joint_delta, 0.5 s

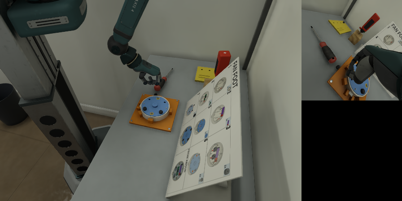R joints 18 75 135 -67 0, 355 -81 81, 0 0 -100, 95 -31 0, 0, tips 18 39 106, 19 51 108, 6 44 68. Torso joints 839. Base. Camera 248 -704 632, 11 69 -71, 98 -21 -5

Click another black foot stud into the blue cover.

R475495502503503500t500501500i500500500m500500500 B500500500
